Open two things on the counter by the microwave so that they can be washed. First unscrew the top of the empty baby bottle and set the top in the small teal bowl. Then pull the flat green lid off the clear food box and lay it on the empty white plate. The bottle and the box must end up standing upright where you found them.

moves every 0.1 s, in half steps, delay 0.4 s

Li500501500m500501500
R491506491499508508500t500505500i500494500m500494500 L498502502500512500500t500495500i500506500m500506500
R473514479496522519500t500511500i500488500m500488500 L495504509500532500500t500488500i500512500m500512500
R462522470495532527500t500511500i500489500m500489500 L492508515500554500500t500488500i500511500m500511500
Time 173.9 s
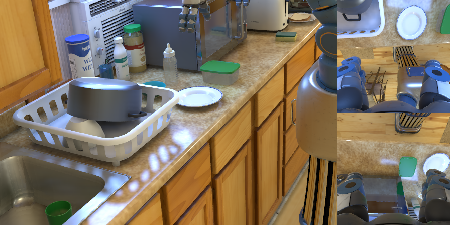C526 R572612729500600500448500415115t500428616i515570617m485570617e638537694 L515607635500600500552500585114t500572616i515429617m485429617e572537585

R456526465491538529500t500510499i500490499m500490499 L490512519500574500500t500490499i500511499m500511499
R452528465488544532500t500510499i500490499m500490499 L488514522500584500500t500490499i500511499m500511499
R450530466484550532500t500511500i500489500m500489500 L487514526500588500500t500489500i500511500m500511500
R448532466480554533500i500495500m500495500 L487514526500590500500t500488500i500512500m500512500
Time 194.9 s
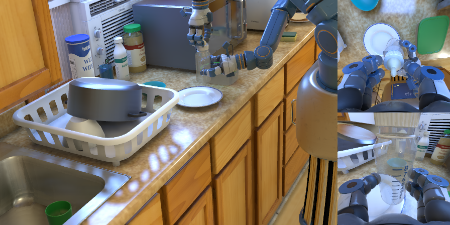C526 R523667684401514505505500600048t500464616i515534617m484534617e617614729 L521637684500600500558500582036t500530616i515471618m485471617e567556627

Lt500501500i500506500m500501500
Li500506499
Li500507499m500500499
Lt500496499i500503499m500504499
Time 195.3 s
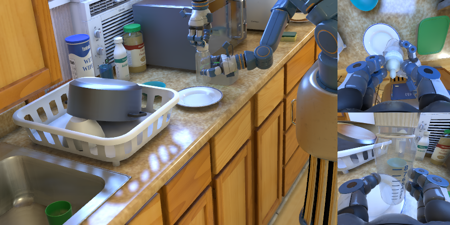C526 R523667684401514505505500600048t500464616i515534617m484534617e617614729 L521638684500600500558500582026t500525616i515476618m485476618e567557628

Lt500492497i500505497m500506498
Lt500489496i500507496m500508497
Lt500490496
L502500500500492500500t500493498i500506497m500506498
L502500500500480500500
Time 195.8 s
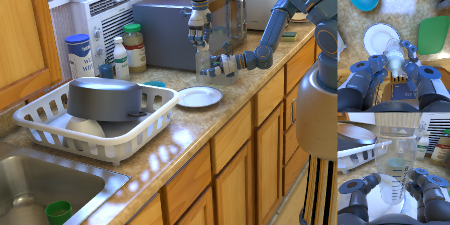C526 R523667684401514505506500600048t500464616i515534617m484534617e618614729 L521638684500600500558500582024t500526616i516480618m485478618e567557627

L500498500500470500500t500494497i499506497m500506497
L500498498500464500500m500507497
L500496498502466500500t500494497i497507496m500508496
L500494500500472500500t500493497i496508496
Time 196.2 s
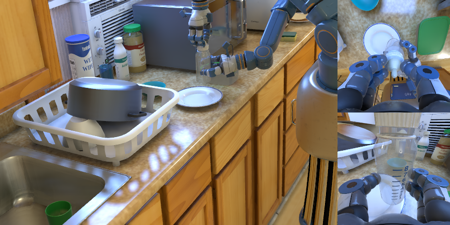C526 R523667684401514505505500600048t500464616i515534617m484534617e617614729 L521638684500600500556500583022t500523616i516479618m485478618e567557628

R502500500500502500500 L500492500500478500500m500509496
L500492500500484500500t500493497
L500490498
L500492498500496502500
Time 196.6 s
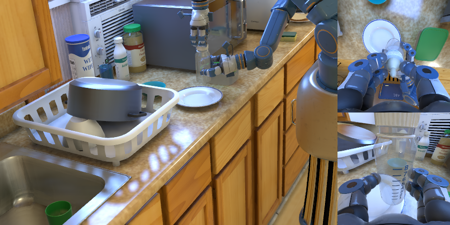C526 R523667684401514505505500600048t500464616i515534617m484534617e618614729 L521638684500600500538500593020t500522615i520479618m484478618e568556629

Lt500496498i496505498m501507497
hold
hold
L500480500
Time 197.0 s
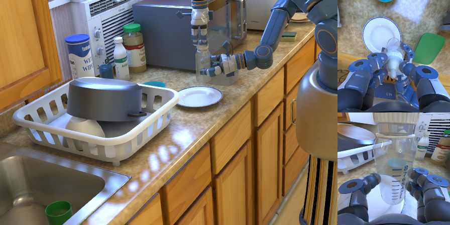C526 R523667684401514505505500600048t500464616i516534617m485534617e618614729 L521636684500600500524500597020t500521615i519480618m484477619e569556629

L496466500
L474478503503506506500
L450506506505512511500
L429528508506516513500
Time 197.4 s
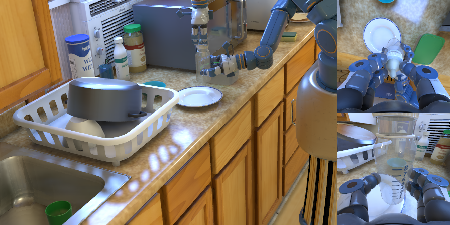C526 R523667684401514506506500600048t500464616i516534617m485534617e617614729 L521636684500600500523500597020t500521615i519480618m483477618e569556629

L416538508508520517500
L412542508510522519500t500495498i497506497
L412544508510520519500m502508496
L416550508508520519500t500494497i497507496m502509496
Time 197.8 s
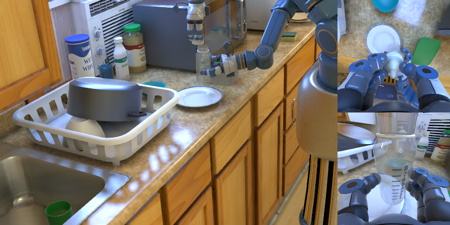C526 R523666684401514506506500600048t500464616i515534617m485534617e617614729 L515633684496600502527499596020t500521615i519480618m483477618e568557629

L421558509508520519500t500493497
L429566508508518517500
L438574505508516515500
L448578504508514513500
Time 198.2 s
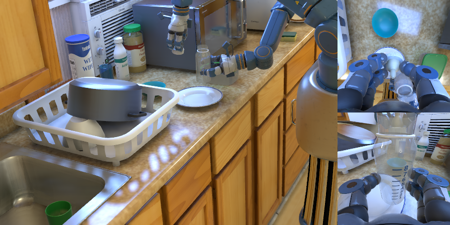C526 R523667684401514506506500600048t500464616i515534617m485534617e617614729 L497642686484598510542498591020t500521615i519480618m483477618e560567630

L458578505508512513500
L468562504505510509500
L478542503503506508500
L490522501502504504500t500494497m502508496
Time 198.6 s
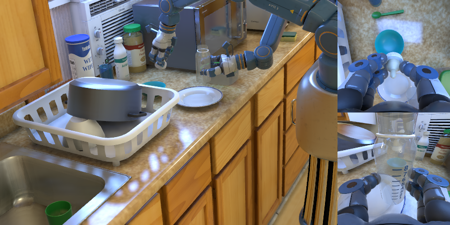C526 R523667684401514506506500600048t500464616i515534617m485534617e617614729 L481656688474595518554499584020t500521615i519480618m483477618e552582631

Lt500496498i497505498m502507497
hold
hold
L497518506500500502500
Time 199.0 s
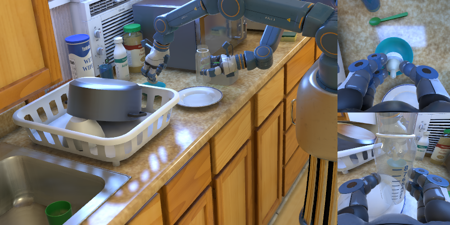C526 R523667684401514506506500600048t500464616i515534617m485534617e617614729 L473670689469592523560500580020t500521615i519480618m483477618e548594631

L492536515502500504500
L492542517502500504500t500495498i497506497
L492538515502500504500i497505497
L495532509502500504500
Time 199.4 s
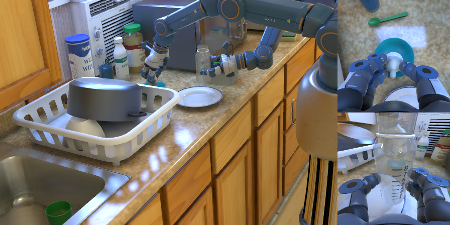C526 R523667684401514506506500600048t500464616i515534617m485534617e617614729 L473671689469592524561500579020t500522615i519480618m483477618e547595631

L498526502t500496498i498505497
L500514500t500498499i498503498m502505497
Lt500502500i498499499m502501498
Lt500504501i498496500m502498499
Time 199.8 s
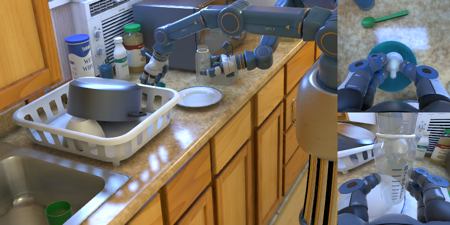C526 R523667684401514506506500600048t500464616i515534617m485534617e617614729 L471679692467591525561500579020t500522615i519480618m483477618e547607633

L502500500t500504501
Lt500503501i497496501m502498500
Lt500503500i498498500
hold
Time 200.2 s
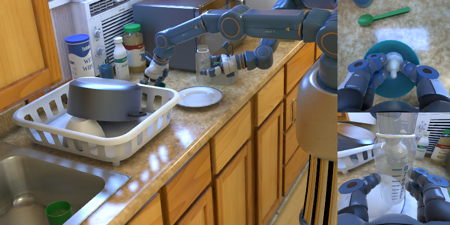C526 R523667684401514506506500600048t500464616i515534617m485534617e617614729 L471682693466591526561500579022t500523615i519479617m483477618e547610633

Lt500502500
hold
hold
L504476498
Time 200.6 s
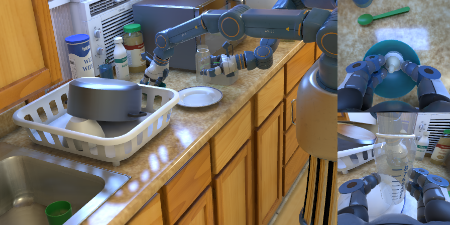C526 R523667684401514506506500600048t500464616i515534617m485534617e617614729 L471683693466591526561500579027t500526616i516476617m485476617e547610633

L505454495
L509440491498510500500t500499500
L514444484496524498500t500503500i500496500m500496500
L516450480492550499500t500508500i500491500m500491500
R498500500 L517460474486576500500t500511500i500488500m500489500
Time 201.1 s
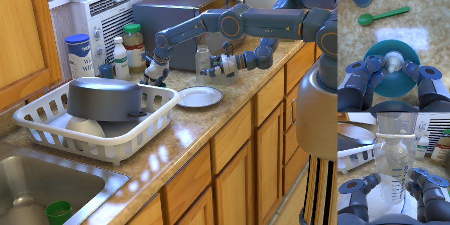C526 R523667684401514506506500600048t500464616i515534617m485534617e617614729 L471682693466591526561500579029t500527616i515476617m485476617e547608633

R487500512500508500500 L521464469484588502500e472482451
R475500525500516500500 L523464469484592502500i500494500
R462500539500524500500 L523462469486592504500
R454500550500530500500 L523462469487592508500
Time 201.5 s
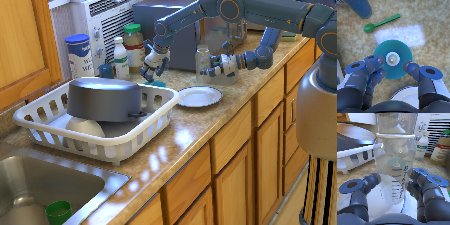C526 R523667684401514506506500600048t500464616i515534617m485534617e617614729 L474669690472592529575503566034t500529616i515473617m485473617e546594628

R448500554500534500500 L523464469487592510500
R446500555500534500500 L525466469489592511500
R446500555500534500500 L527468471491592513500
R446500555502536500500 L531472474493592513500
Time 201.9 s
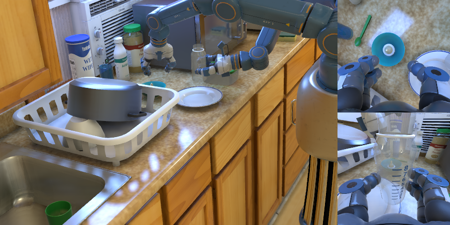C526 R518667689402514516516500599048t500464616i515534617m485534617e614616727 L478661683490595531600509503051t500538616i515464617m485464617e541590619

R450502552500536500500 L540478479496592515500
R452508550500534500500 L544482481500590514500
R457526547500526500500 L548484482504590514500
R461540541500516500500 L548486484506592513500
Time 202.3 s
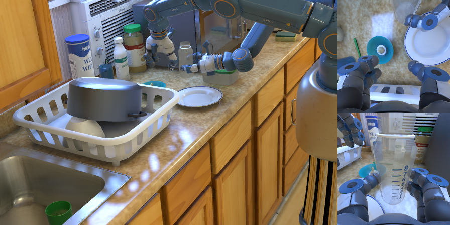C526 R506667701409514540540500591048t500464616i515534617m485534617e606619721 L483654677501597526577515438052t500538616i515464617m485464617e540585614

R471546530 L548488484508590513500
R484544516 L545488487509584511500
R495536507 L537488490507568507500
R500526500t500519493i500485495m500485495 L525492491505548505500
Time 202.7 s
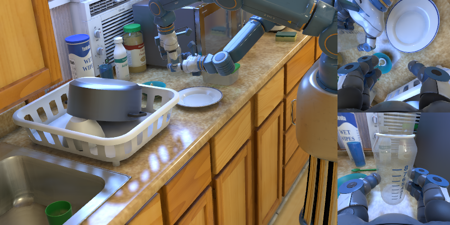C526 R495670712421514560561500579048t500464616i515534617m485534617e598625711 L493650673507597522519521404052t500538616i515464617m485464617e541577607

R500514500t500507499i500494499m500494499 L514496496502524504500
Rt500499500i500501500m500501500 L506500499502508500500
Rt500499500
Rt500498500i500501500m500501500
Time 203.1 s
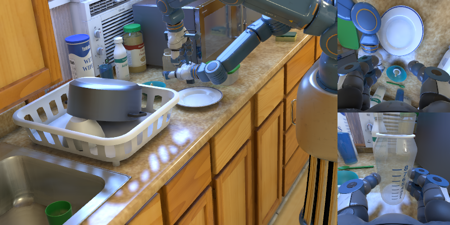C526 R491679717423514563563500577048t500464616i515534617m485534617e595632705 L502648670512597522458525413052t500538616i515464617m485464617e541573599

Rt500498500i500502500m500502500
Rt500495500i500506500m500505500
Rt500490500i500510500m500510500
Rt500492500i500508500m500508500 L500498498
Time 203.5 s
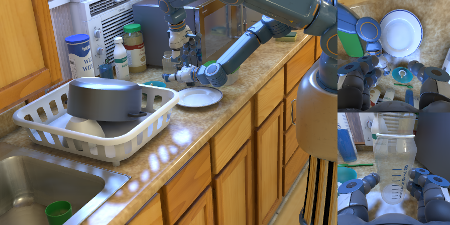C526 R490681717423514563563500578052t500462616i515536617m485536617e594633704 L503647670514596522448526418052t500538616i515464617m485464617e541572598

R502500500t500495500
Rt500499500
hold
hold
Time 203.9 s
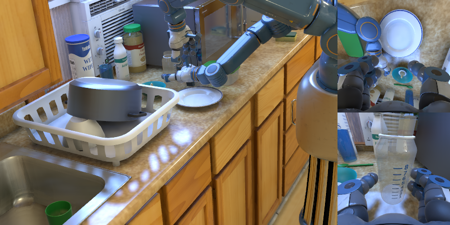C526 R490681717423514563563500578060t500457616i515540617m485540617e594633704 L503647670514596522449526418052t500538616i515464617m485464617e541572598

hold
R511482491e508494513
R524466481e513482527 Le498504496
R533458476e518476532
R541458473e518470532
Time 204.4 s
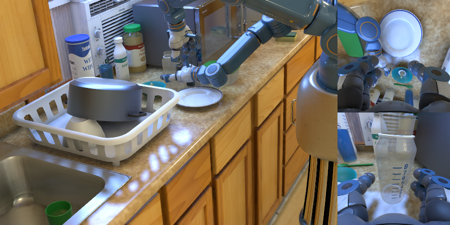C526 R491681717423514563563500578070t500453616i515545617m485545617e595633704 L503647669514596522449526418052t500538616i515464617m485464617e541572598

R557456469e522468536
R577460467t500497500i500503500m500503500 L504500502
R594470477500498500500t500492500i500509500m500508500 L514506516504500498500
R605482489500494500500t500486500i500514500m500514500 L528514535509500495500
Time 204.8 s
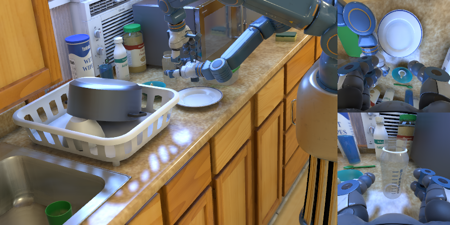C526 R496675713423514562563500578070t500453616i515545617m485545617e597630709 L503647669514596522449526418052t500538616i515464617m485464617e540573598

R611494499500492500500t500484500i500516500m500517500 L541522554513500492500
R611500505500492500500t500482500i500519500m500519500 L552528566517500490500
R612502507500492500500t500487499 L557534574521500487500
R611504505502492500500 L559534576521500487500
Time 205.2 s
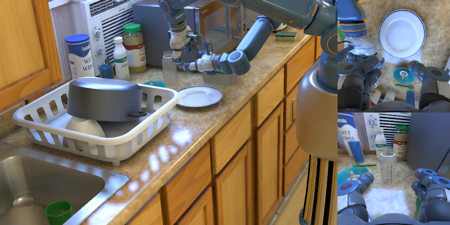C526 R513667707422514561562500579078t500449616i515550618m485549617e604623718 L505648672515596524449529419052t500538616i515464617m485464617e540573598

R605512504502492502500t500497499 L557534574519500488500
R595524503500494502500 L557536574517500490500
R576542499500496500500 L555542570511500495500
R558554495 L550542565
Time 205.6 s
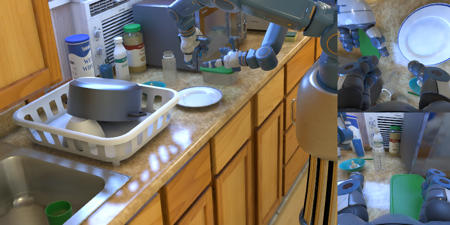C526 R538667708418514556556500583115t500430616i515570618m485569618e618618729 L516655686523590536452543423052t500538616i515464617m485464617e539578602

R544550495 L538534550
R530538494 L526524533
R516522496 L514512516
hold
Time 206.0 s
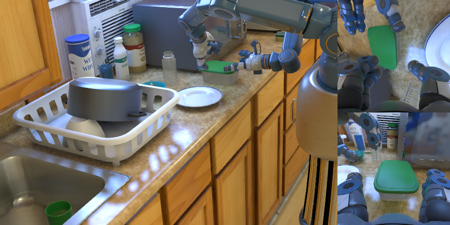C526 R556673708416514552553500585115t500428616i515571618m485571617e630619735 L529664702528585545455553428052t500538616i515464617m485464617e538586610

hold
hold
hold
R489512507
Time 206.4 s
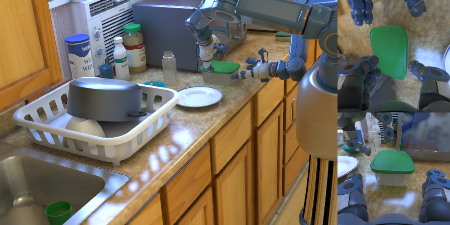C526 R562680707416514552553500585115t500428616i515571618m485571617e632626734 L533668709528585545455553428052t500538616i515464617m485464617e540590617

R474524515
R464526520
R464522522
R466514522
R470508518t500502501i500497500m500497500
